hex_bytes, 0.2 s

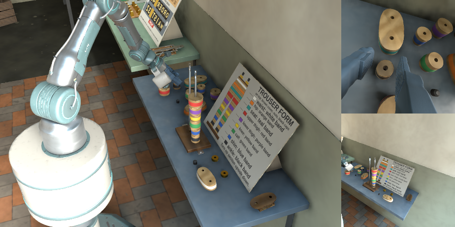R 1 995 1561, 68 73 8, 18 -6 -98, 43. Base. Camera 1041, -2 60 80, 100 4 0

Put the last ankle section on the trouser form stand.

7957F388B800800800853800800800
